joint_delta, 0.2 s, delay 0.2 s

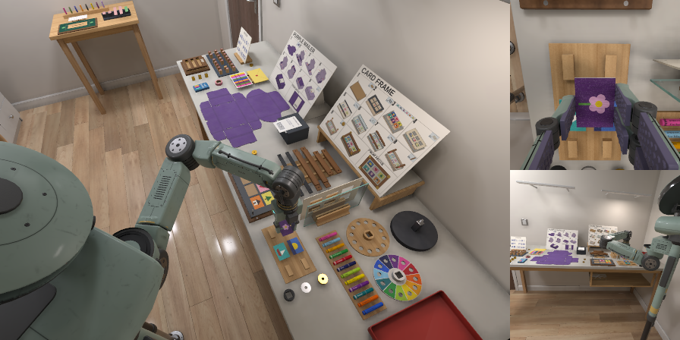R joints -19 101 79 114 -104 -95 36, 561 -281 89, 0 -1 -100, 73 -68 0, 39. Torso joints 618. Base. Camera 140 -405 920, 56 30 -77, 43 -90 -4

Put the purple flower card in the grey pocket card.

R376482489495513478630496 T499 B500500500
